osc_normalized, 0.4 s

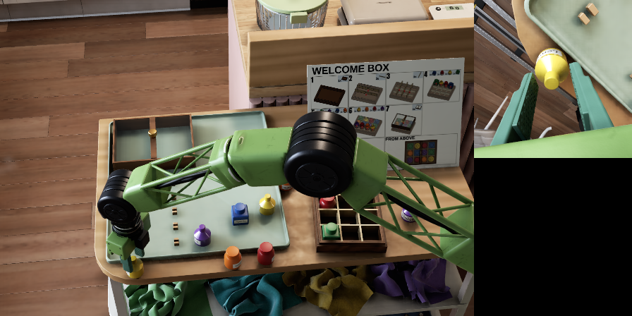R 1023 293 39, 0 0 -100, 3 -100 0, 40. Base. Camera 333 1046 1436, 33 -61 -72, -88 -48 0

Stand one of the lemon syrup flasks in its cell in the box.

[0.000, 0.000, 0.000, 0.000, 0.000, 0.000, 1.00, 0.000, 0.000, 0.000]
